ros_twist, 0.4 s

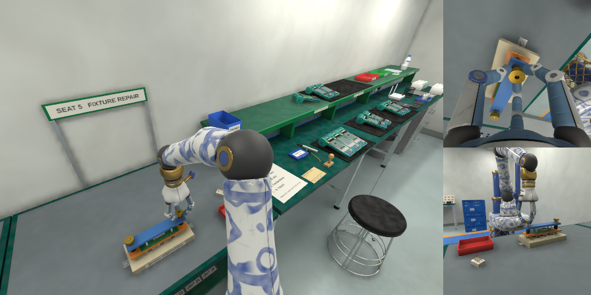R 508 -65 117, 1 0 -100, -99 12 -1, 23, tips 0 -19 147, 17 9 146, -17 10 146. Base. Camera 13 99 723, 68 -49 -54, -58 -81 0

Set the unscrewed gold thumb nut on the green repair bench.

twist: {linear: {x: 0.021, y: 0.000, z: 0.045}, angular: {x: 0.00, y: 0.00, z: -0.40}}
gripper: {position: 0.009}
thumb: {thumb_x: 0.000, thumb_y: 0.000, thumb_z: 0.000}
index: {index_x: 0.000, index_y: 0.000, index_z: 0.000}
middle: {middle_x: 0.000, middle_y: 0.000, middle_z: 0.000}
cmd_vel: {linear: {x: 0.000, y: 0.000}, angular: {z: 0.000}}
